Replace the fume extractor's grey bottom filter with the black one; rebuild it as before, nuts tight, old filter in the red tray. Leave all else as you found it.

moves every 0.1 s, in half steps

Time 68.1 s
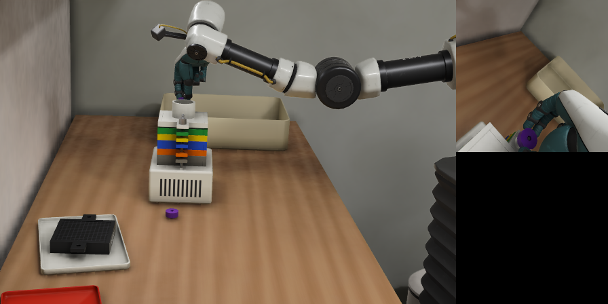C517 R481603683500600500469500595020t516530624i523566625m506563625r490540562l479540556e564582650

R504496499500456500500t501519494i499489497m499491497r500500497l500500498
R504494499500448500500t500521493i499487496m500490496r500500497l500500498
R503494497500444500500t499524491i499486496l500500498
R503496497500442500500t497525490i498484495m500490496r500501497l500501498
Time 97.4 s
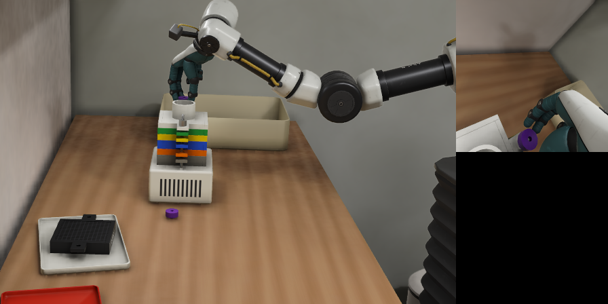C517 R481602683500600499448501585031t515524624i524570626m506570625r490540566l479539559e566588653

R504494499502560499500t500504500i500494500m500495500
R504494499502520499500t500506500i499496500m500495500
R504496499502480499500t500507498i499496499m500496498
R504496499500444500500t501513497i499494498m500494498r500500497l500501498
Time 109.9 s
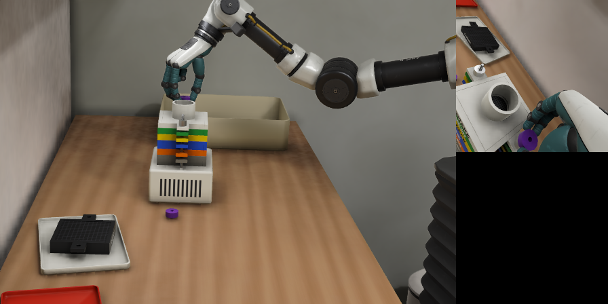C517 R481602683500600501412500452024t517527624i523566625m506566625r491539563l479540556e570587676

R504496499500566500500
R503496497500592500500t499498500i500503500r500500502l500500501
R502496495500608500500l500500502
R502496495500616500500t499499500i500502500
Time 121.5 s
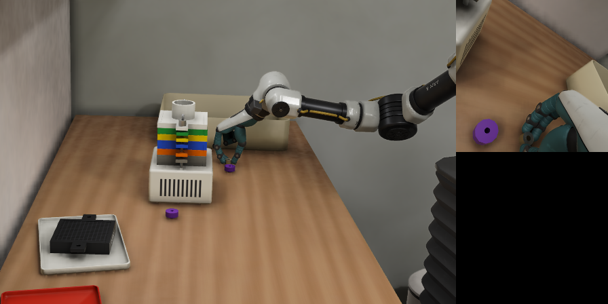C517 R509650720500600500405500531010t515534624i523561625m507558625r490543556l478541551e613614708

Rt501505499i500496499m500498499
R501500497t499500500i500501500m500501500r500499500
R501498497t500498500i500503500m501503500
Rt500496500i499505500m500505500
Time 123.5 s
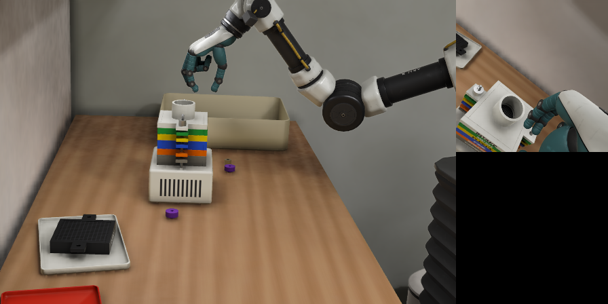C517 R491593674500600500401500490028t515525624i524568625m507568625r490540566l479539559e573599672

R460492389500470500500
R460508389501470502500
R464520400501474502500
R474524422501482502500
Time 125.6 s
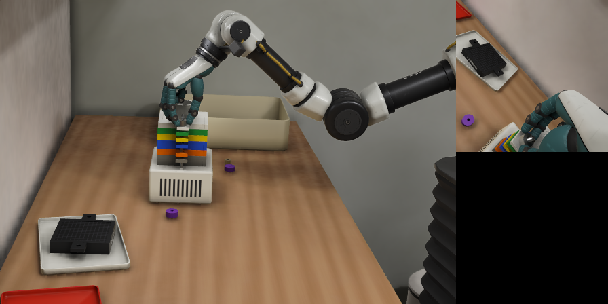C517 R482606649499600500406500467013t515532625i524561626m507560626r490540566l479539559e571600653

R504498499t500504498i499496498m499496497r500500499l500500499
Rt501509497i499494498m499494497r500500497l500500498
Rt501511497l501500497
R504492499i499494498m500494497r500500497
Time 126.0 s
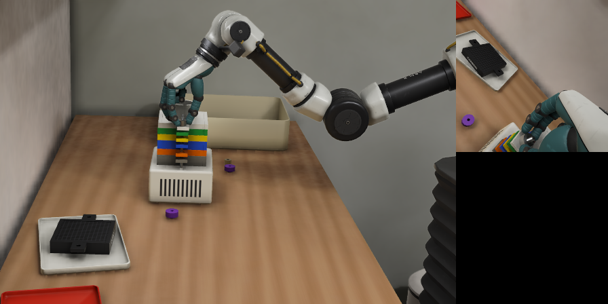C517 R482606649499600500406500467012t515533624i524561626m506559626r491540563l479539557e571600653

R504474499r500500497l501501497
R504450499
R503428497t500510497m500495499r499500497l500500498
R504426494r499500497l500500498
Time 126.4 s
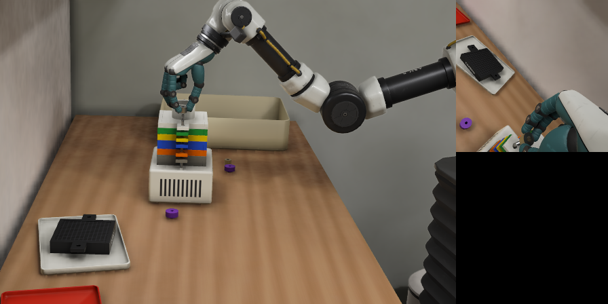C517 R482599649500600500406500467010t515534624i524559625m506558625r490540560l479540555e569595652

R513450478l500500498
R525486458500498500500r500501498l500501498
R533530440
R536558433500496500500
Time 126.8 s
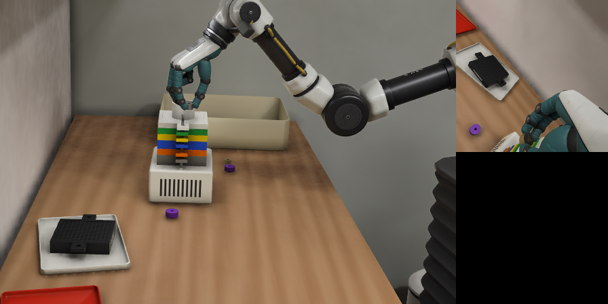C517 R486597641500600500406500466009t515534624i524559625m507557625r490541558l479540552e569596648

R536578433r500501499l500501499
R536584437500496500500
R534592442
R526594451500496500500r500501499l500501499
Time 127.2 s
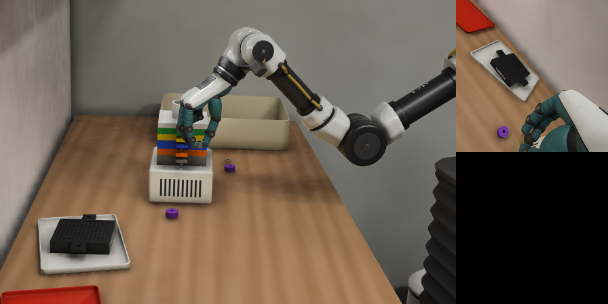C517 R492615629499600500407500464009t515534624i524559625m507557625r490541557l478541551e578610640

R519600465
R512604480
R507610491
R503606497
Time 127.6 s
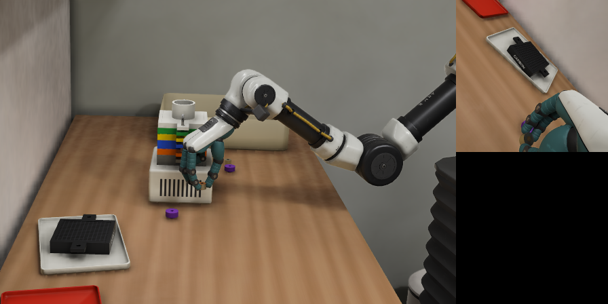C517 R494636625500600500407500463009t515534624i524559625m507557626r490542556l478542551e587620638

R502588499
R502568499
R502546499
R502532499
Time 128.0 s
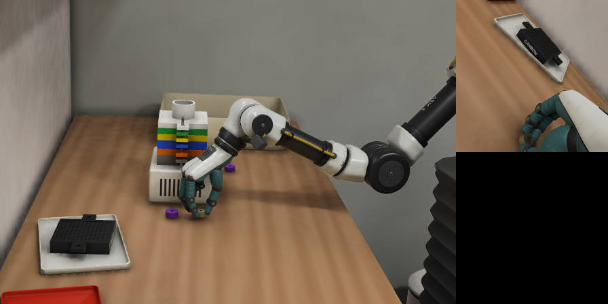C517 R494650625500600500407500463009t515534624i524559625m507557626r490542556l478542551e591625639

R501514497
hold
hold
R502500499t500507498i499497499m499496498r500501500
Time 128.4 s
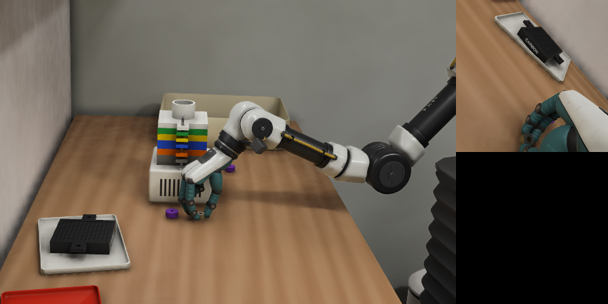C517 R494650625499600500407500463009t515534624i524559625m507557625r490542556l478542551e592625639

Rt500503500i500499500m500499500
R504498499t500499500i500501500m500501500r500499500
R504496499t500497500i500503500m501503500r500499500
R506478498t500495500i500505500m500505500
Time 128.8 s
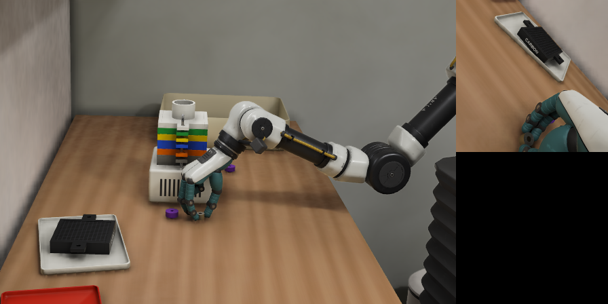C517 R494650625500600500407500463012t515533624i524561625m506559625r490542556l478542551e592625639

R508454499t500491500i500508500m500511500r500499504l500498504
R522428502498494501500t500494500i500506500l500499503
R541418506496488500500t500497500i500503500m500505500r500499507l501498506
R558414512494482500500
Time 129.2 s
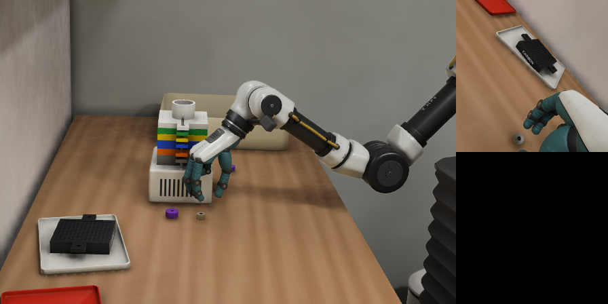C517 R499637626499600498409499458028t515525624i524568625m506569626r491540562l478540555e591625640

R567414513493480498500r500500504l500500503
R572412515493478498500l500500502
R571412513493478498500r500500502l500500502
R571412513493478498500l501499502
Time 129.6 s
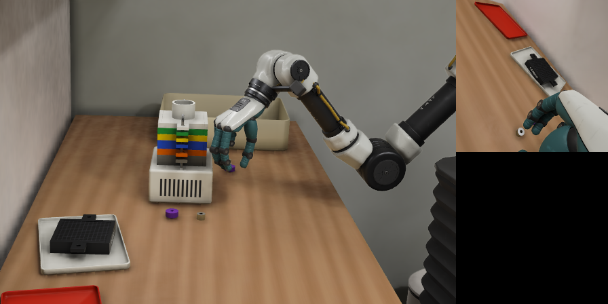C517 R513621629500600494416496446027t515526624i524568625m506568626r490541565l478540559e591626647

R571410513493478498500
R571410513491476499500
R572410515491476499500
R571412513493478498500
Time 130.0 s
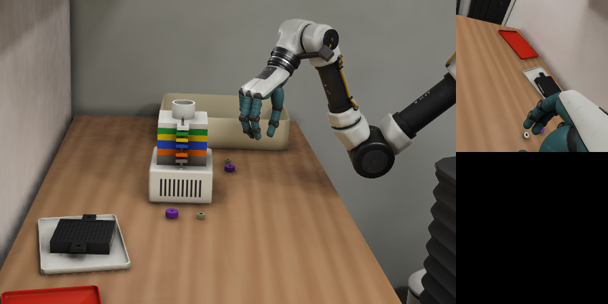C517 R525606631500599489424493435027t515526624i524568625m506568626r491540566l479539559e588623660

R571412513493478498500
R571412511493478498500
R569416512492478497500
R559428509492482497500
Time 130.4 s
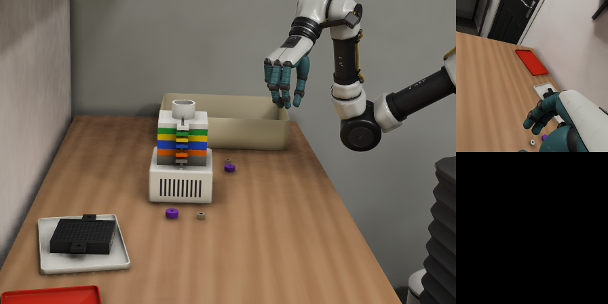C517 R540588634503599485436490424027t515526624i524568625m506568626r491540566l479539559e586613680

R545446506493488498500
R526466501496492500500
R512484498
hold
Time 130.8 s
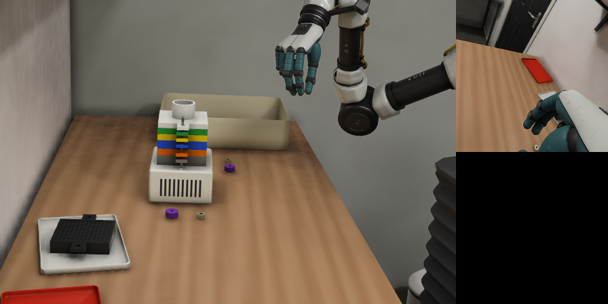C517 R544583635504598483440489421027t515526624i524568625m506568626r491540566l479539559e586606690

hold
hold
hold
hold
R499496498
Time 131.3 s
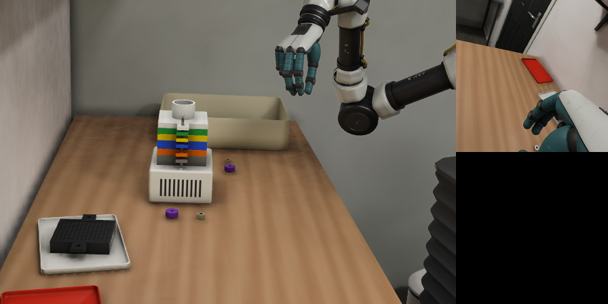C517 R544583635504598483440489421027t515526624i524568625m506568626r491540566l479539559e586606691

hold
hold
hold
R486500508502508499500t500494500i500506500m500506500
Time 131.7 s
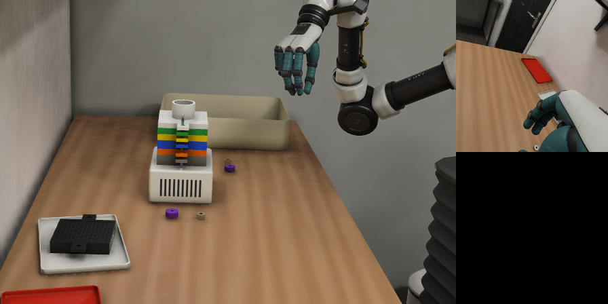C517 R543583635504598483439489421028t515526624i524568625m506568626r491540566l479539559e586606690

R464502518504516499500t500482500i500518500m500518500
R439506530506526498500t500482500
R422510536506532500500i500512500
R413512542508536499500
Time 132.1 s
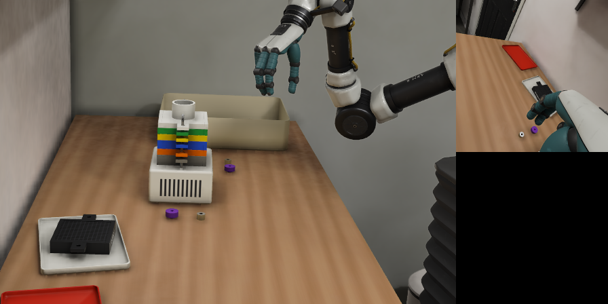C517 R530585641503599485426492433063t515508624i524586626m507586626r491540566l479539559e583607684

R411512543509536501500
R413510542509538501500
R413510542509538501500
R414510544511538500500
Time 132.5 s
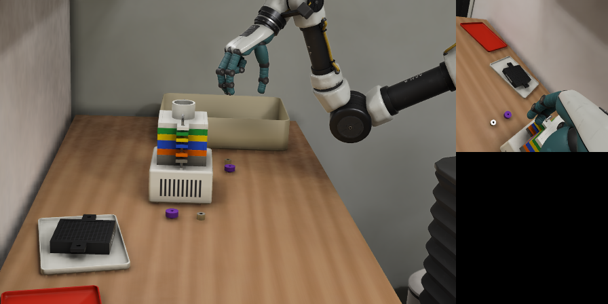C517 R513588650501599490412496454064t515507624i524586626m507586626r491540566l479539559e578606674

R412510544511536500500
R411510543509536501500
R411510543509538501500
R412510544509538501500
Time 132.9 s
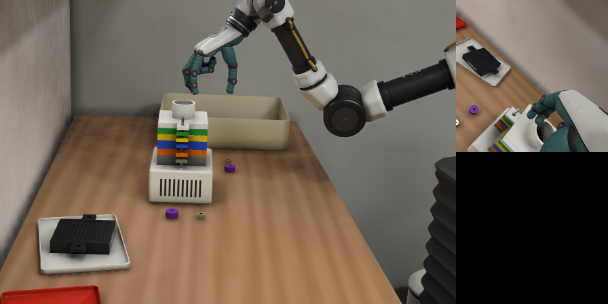C517 R495590660500600495403499477064t515507624i524586626m507586626r491540566l479539559e572601665

R417510540509536501500
R431508533509530501500
R450504526507522502500
R473498514505512502500
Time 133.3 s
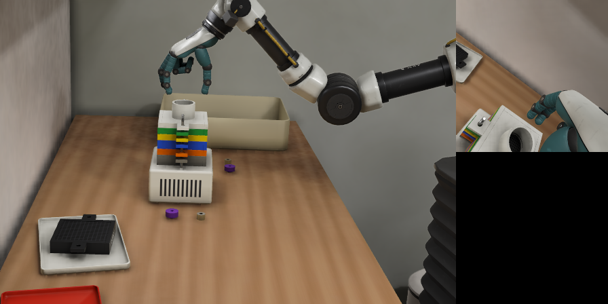C517 R482593666501600500400501495064t515507624i524586626m507586626r491540566l479539559e568593660

R491496505
hold
hold
R501510497
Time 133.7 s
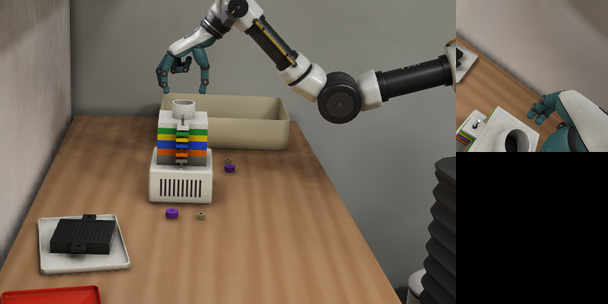C517 R481593667500600500400500496064t515507624i524586626m507586626r491540566l479539559e568592659

R501524497
R501534497
R504532499498498501500
R504528499
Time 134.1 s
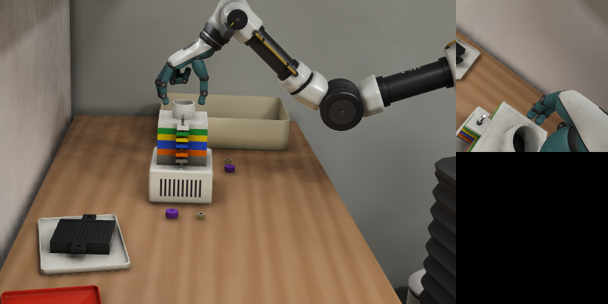C517 R481600666500600500400500495064t515507624i524586626m507586626r491540566l479539559e569596660

R504524499
R503514497
hold
hold
Rt500508500i500495500m500494500
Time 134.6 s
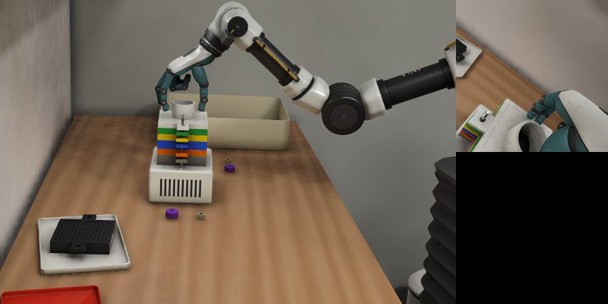C517 R481603666500600500400500495064t515507624i524586626m507586626r491540566l479539559e571598660

Rt500513500i500489500m500488500
Ri500489500m500488500
R502496499t500503500i500499500m500499500
Rt500509499i499499499m500498498r500500499l500500499
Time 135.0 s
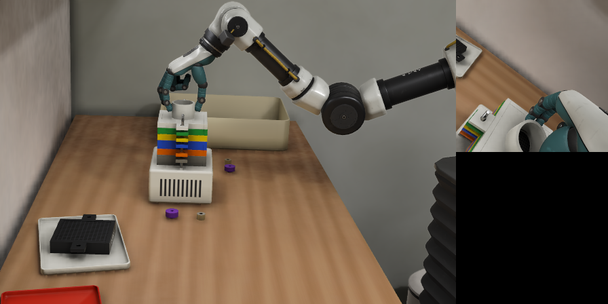C517 R481603666500600499400500495049t515515624i524578626m507578626r491540566l479539559e571598660

Rt501517497i499496499m500494497r500500497l500500497
R504492499t501520497i499492499m499492498
R502472499r500500497
R502446499t501520496i499490499m500489498r499500497l501501498
